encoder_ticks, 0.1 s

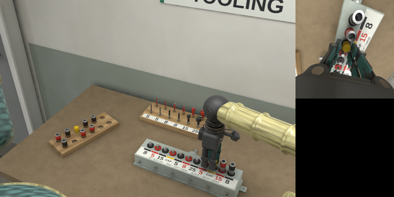R joints 146 79 28 119 -85 -80 -25, 574 -496 88, -1 0 -100, -86 51 0, 29. Torso joints 624. Base. Camera -268 -241 942, 83 -3 -56, -5 -100 -2
3710,2945,2366,3397,1083,1135,1761,29,624,0,0,2048

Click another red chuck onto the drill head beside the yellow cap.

3710,2925,2373,3395,1101,1138,1771,29,624,0,0,2048
